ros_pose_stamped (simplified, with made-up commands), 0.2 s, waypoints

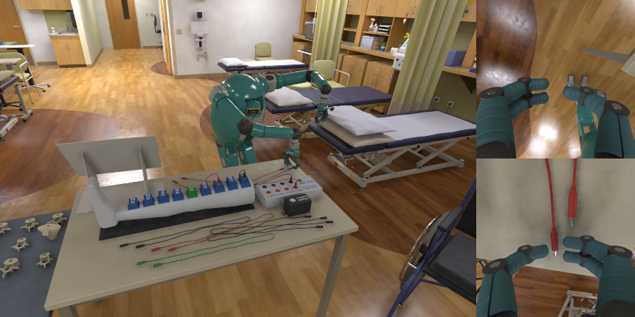R 522 -41 15, -2 1 -100, -99 12 2, 19, tips 0 -18 130, 12 18 131, -12 18 131. L 444 343 195, 0 0 -100, 1 -100 0, 18, tips 0 18 129, 12 -17 131, -12 -17 131. Base. Camera 1408 -1298 912, -65 59 -49, 66 75 2
right_pose: {position: {x: 0.5222, y: -0.0412, z: 0.0153}, orientation: {x: 0.662, y: -0.749, z: -0.008, w: 0.004}}
right_gripper: {position: 0.0188}
right_thumb: {thumb_x: 0.0000, thumb_y: -0.0183, thumb_z: 0.1296}
right_index: {index_x: 0.0115, index_y: 0.0177, index_z: 0.1309}
right_middle: {middle_x: -0.0115, middle_y: 0.0176, middle_z: 0.1306}
left_pose: {position: {x: 0.4435, y: 0.3425, z: 0.1953}, orientation: {x: 1.000, y: 0.005, z: 0.001, w: 0.000}}
left_gripper: {position: 0.0182}
left_thumb: {thumb_x: 0.0000, thumb_y: 0.0184, thumb_z: 0.1293}
left_index: {index_x: 0.0115, index_y: -0.0169, index_z: 0.1306}
left_middle: {middle_x: -0.0115, middle_y: -0.0169, middle_z: 0.1306}
base: {forward: 0.0000, left: 0.0000, turn_left: 0.000}

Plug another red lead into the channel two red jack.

right_pose: {position: {x: 0.5223, y: -0.0540, z: 0.0018}, orientation: {x: 0.663, y: -0.749, z: -0.004, w: 0.001}}
right_thumb: {thumb_x: 0.0000, thumb_y: -0.0190, thumb_z: 0.1304}
right_index: {index_x: 0.0115, index_y: 0.0176, index_z: 0.1307}
right_middle: {middle_x: -0.0115, middle_y: 0.0175, middle_z: 0.1309}
left_pose: {position: {x: 0.4434, y: 0.3423, z: 0.1956}, orientation: {x: 1.000, y: 0.005, z: 0.001, w: 0.000}}
left_gripper: {position: 0.0185}
left_thumb: {thumb_x: 0.0000, thumb_y: 0.0182, thumb_z: 0.1293}
left_index: {index_x: 0.0115, index_y: -0.0166, index_z: 0.1306}
left_middle: {middle_x: -0.0115, middle_y: -0.0166, middle_z: 0.1306}
